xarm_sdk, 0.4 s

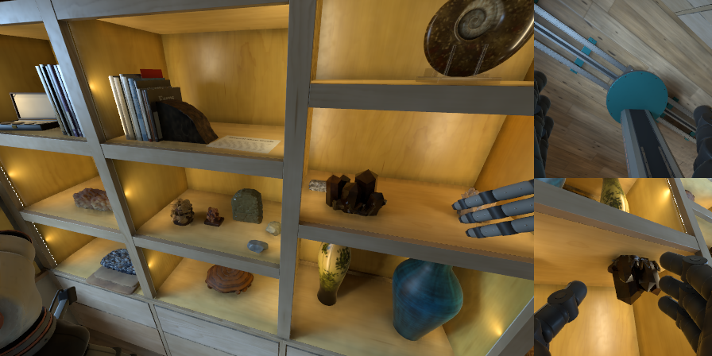R 332 -468 1252, 67 9 -74, -6 100 7, 66, tips 0 -43 145, 23 41 146, 0 41 146, -23 40 146. L 384 214 1014, 5 -10 -99, 1 -100 10, 126, tips 0 76 145, 23 -74 147, 0 -74 147, -23 -74 147. Base. Camera 139 -24 1468, 87 -24 -43, -27 -96 0
right.set_servo_cartesian([332.0, -467.8, 1252.2, 174.8, 42.2, 180.0])
right.set_gripper_position(442)
right.move_thumb(0.0, -42.8, 144.9)
right.move_index(23.0, 40.6, 146.4)
right.move_middle(0.0, 40.5, 146.4)
right.move_ring(-23.0, 40.4, 146.5)
left.set_servo_cartesian([384.4, 213.7, 1014.1, 174.5, -2.8, 0.8])
left.set_gripper_position(850)
left.move_thumb(0.0, 75.7, 144.9)
left.move_index(23.0, -74.1, 146.5)
left.move_middle(0.0, -74.1, 146.5)
left.move_ring(-23.0, -74.1, 146.5)
base.move(0.0, 0.0, 0.0)

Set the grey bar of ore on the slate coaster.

right.set_servo_cartesian([331.6, -468.6, 1252.0, 174.7, 42.3, 179.9])
right.set_gripper_position(445)
right.move_thumb(0.0, -42.4, 144.9)
right.move_index(23.0, 41.0, 146.4)
right.move_middle(0.0, 40.9, 146.4)
right.move_ring(-23.0, 40.8, 146.5)
left.set_servo_cartesian([383.9, 212.8, 1014.6, 174.6, -2.8, 0.7])
base.move(23.7, 38.5, 2.6)
